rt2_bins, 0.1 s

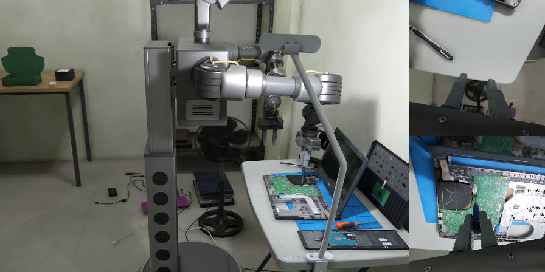R 470 -29 124, -7 -2 -100, 29 -96 0, 11. L 373 215 115, 0 0 -100, -100 -4 0, 33. Base. Camera -1 -1473 803, 4 93 -36, 100 -4 1

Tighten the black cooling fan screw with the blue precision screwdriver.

0 128 128 129 128 128 156 254 128 128 128 128 128 128 179 128 128 128
